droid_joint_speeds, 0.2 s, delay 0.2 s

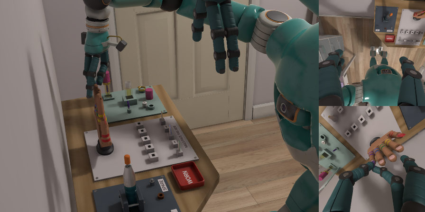R joints 122 72 -73 85 100 -97 -14, 589 -266 987, 10 0 -100, 57 82 6, 26, tips 0 -3 143, 12 74 147, -12 7 144. L joints 163 64 -86 85 -48 114 -26, 417 139 1208, 0 0 -100, 0 -100 0, 126, tips 0 75 145, 12 -74 147, -12 -74 147. Torso joints 366. Base. Camera 668 794 1484, -20 -85 -49, -97 25 -5

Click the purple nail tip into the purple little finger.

[-0.04, -0.01, -0.02, 0.00, -0.02, 0.04, 0.18, 0.91, 0.000, 0.009, -0.004, 0.000, 0.000, 0.000, 0.000, -0.017, -0.018, 0.00, 0.00, 0.00, -0.01, 0.00, 0.00, 0.00, 0.00, 0.000, 0.000, 0.000, 0.000, 0.000, 0.000, 0.000, 0.000, 0.000, 0.000, 0.000, 0.000, 0.00]
